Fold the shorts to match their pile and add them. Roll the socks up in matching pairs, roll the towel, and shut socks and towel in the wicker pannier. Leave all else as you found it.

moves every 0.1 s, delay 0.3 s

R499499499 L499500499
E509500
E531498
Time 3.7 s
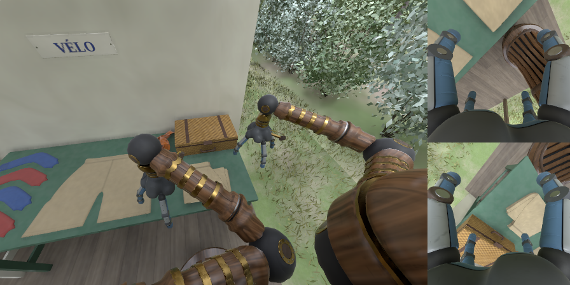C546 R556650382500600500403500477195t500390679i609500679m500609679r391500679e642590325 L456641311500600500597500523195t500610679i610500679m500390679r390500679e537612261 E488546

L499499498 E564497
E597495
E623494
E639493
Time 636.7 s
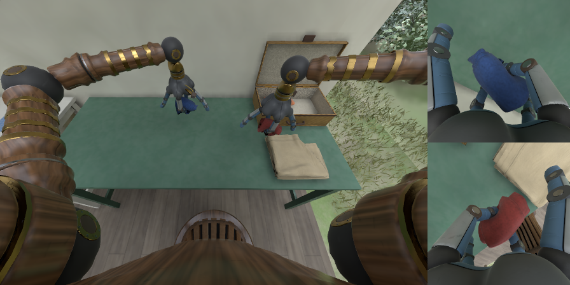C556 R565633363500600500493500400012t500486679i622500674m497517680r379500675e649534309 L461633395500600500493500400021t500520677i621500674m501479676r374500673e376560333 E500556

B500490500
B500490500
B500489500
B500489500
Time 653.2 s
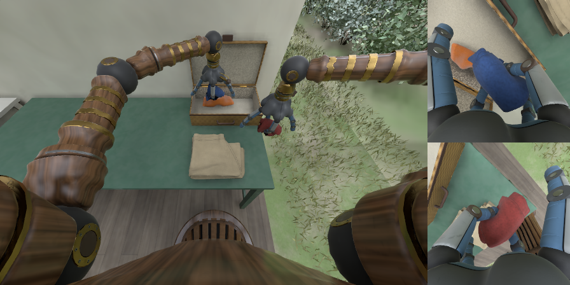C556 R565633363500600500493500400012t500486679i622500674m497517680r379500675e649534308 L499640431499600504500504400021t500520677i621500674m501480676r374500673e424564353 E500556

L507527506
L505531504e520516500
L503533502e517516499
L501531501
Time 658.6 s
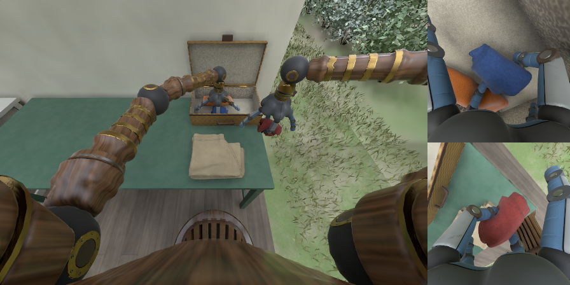C556 R565633363500600500493500400012t500486679i622500674m497517680r379500675e649534308 L506680438500600505501505400089t500555679i646500658m500446679r354500657e445586352 E500556

R496499517501497499500 L500461497e498481503
R496499519500497499500 L499460497e499479503
R496499521500496500500 L499462498e501481502
R496499522501496500500 L499465498
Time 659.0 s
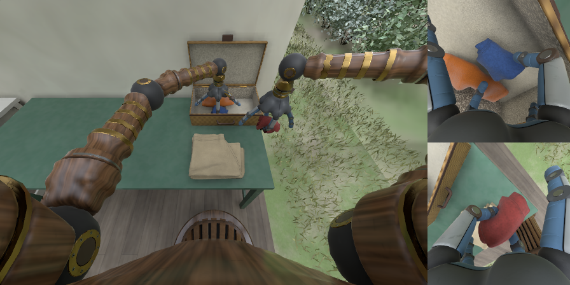C556 R564633367500600500496500400012t500486679i622500674m497517680r379500675e648536311 L506670438500600505501505400089t500555679i646500658m500445679r354500657e441581353 E500556

R495500522501497500500e489506515 L499468497500501500500
R495500522501496500500e488505515 L495472496499503500500
R494499521501494500500e488506515 L490476494499505500500
R493500521502493500500e488508515 L483479490498506500500
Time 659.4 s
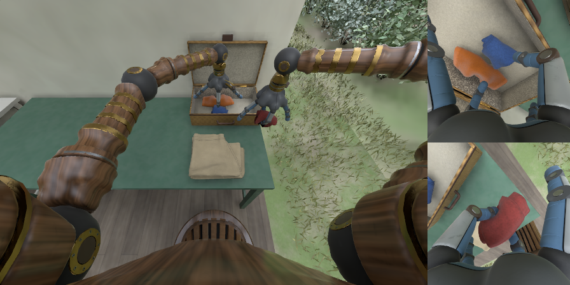C556 R562633377500600500502500400012t500486679i622500674m497517679r379500675e644538316 L506652437500600505501505400090t500555679i646500658m500445679r354500657e438572354 E500556

R492500521502493500500e488508515 L477480488498507500500
R492500521502494500500e487509515 L470482485498507500500
R492500521502494500500e487510515 L466483483498506500500
R491501521502494500500e486509515 L463484481498506500500
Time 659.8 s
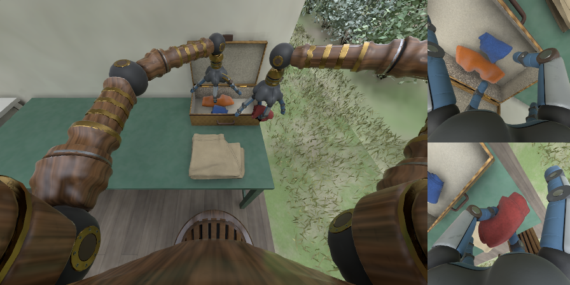C556 R560634387500600501510501401012t500486679i622500674m497517679r379500675e639539321 L501642434500600504493504400090t500555679i646500658m500445679r354500657e432566354 E500556

R491501521502493500500e486509515 L462486480498507500500
R491501521502493500500e485509515 L463489481498507500500
R492501521502494500500e484507515 L465490482498506500500
R492502520501494500500 L467493481498508500500
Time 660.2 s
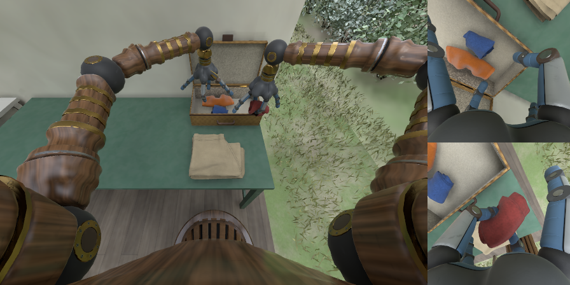C556 R556635397499600502520502402012t500486679i622500674m497517679r379500675e635542327 L487635427500600502483502401090t500555679i646500658m500445679r354500657e415562351 E500556

R492501520502493500500 L468494481499509500500
R491502519502493500500 L469495481499510500500e474498489
R491502519502494500500 L470495481499510501500
R491502520502494501500e484509513 L470495481499510501500
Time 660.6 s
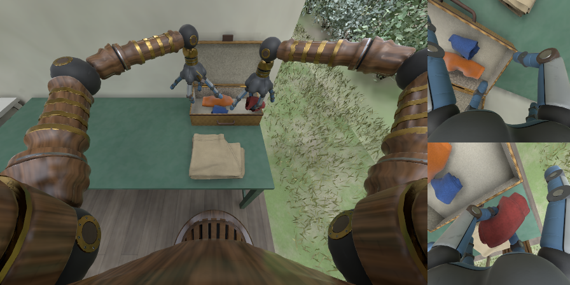C556 R553636407499600503529504404011t500486679i622500674m497517679r379500675e629545332 L472631419500600501472501404090t500555679i646500658m500445679r354500657e399561345 E500556

R491502520502494501500e483506513 L469495481499510500500
R491504519502493500500 L469496480500510500500
R491505518502493500500 L469498479500510500500
R492505518502494500500 L470497479499510500500
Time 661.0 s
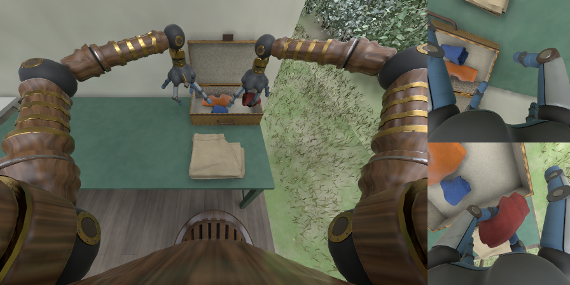C556 R550636415498600505537506407011t500486679i622500674m497517679r379500675e624548337 L461629412500600501459500409090t500555679i646500658m500445679r354500657e385559338 E500556

R493506517502494501500 L471497480499510500500
R493506516502494501500 L472498480499511500500e478500482
R493507515502495500500 L473499479499511500500e480498482
R493511515502496500500e482511510 L473499479499513501500
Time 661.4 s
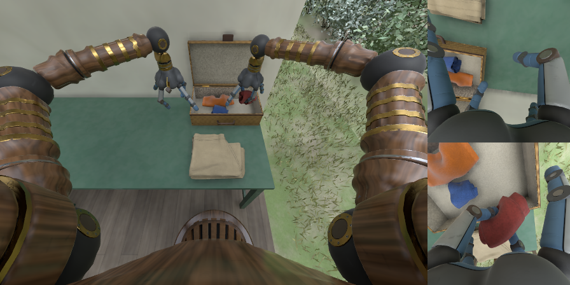C556 R545640424496600507547508412011t500486679i622500674m497517679r379500675e617552341 L446628402500600501444501417090t500555679i646500658m500445679r354500657e372559329 E500556

R494516515501497501500 L473500479500514501500
R494518515501498501500 L473498479500515500500
R494525512502498501500 L474500478499515500500
R496526511 L476499480499515500500
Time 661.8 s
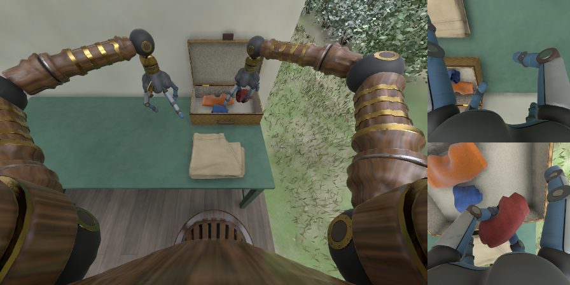C556 R542643432495600508554509416011t500486679i622500674m497517679r379500675e611556344 L434627393500600501429500430090t500555679i646500658m500445679r354500657e362558320 E500556

R498523507502499500500e489526504 L481499482499514500500
R500513502e493520503 L489499489500509500500
hold
R501499499
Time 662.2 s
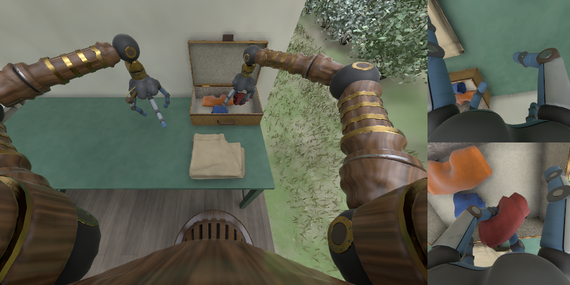C556 R540655438494599509555511418011t500486679i622500674m497517679r379500675e606564347 L424628385501600500415501448090t500555679i646500658m500445679r354500657e353559309 E500556

hold
hold
hold
R501499498
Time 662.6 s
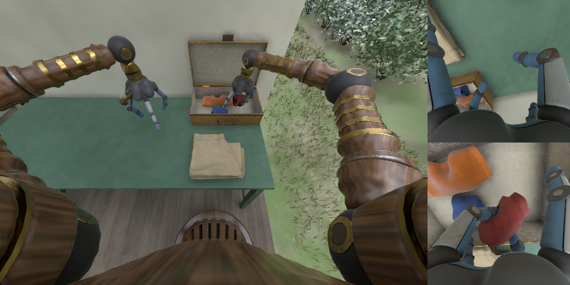C556 R539657438494599510556512418011t500486679i622500674m497517679r379500675e605568348 L422628383501600501412501452090t500555679i646500658m500445679r354500657e350560305 E500556

R502499498 L502499499
hold
hold
hold
hold
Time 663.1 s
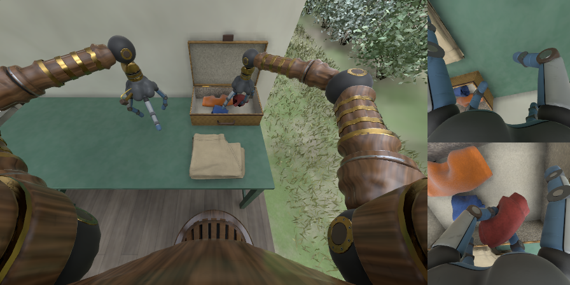C556 R540657438494599510556512418011t500486679i622500674m497517679r379500675e606568347 L422628383501600500412501452090t500555679i646500658m500445679r354500657e350560306 E500556

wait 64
R500504499
R500511499500501501500
R500517499500502501500
R501518500
R500519499500501500500
R500520498501502500500e492512503
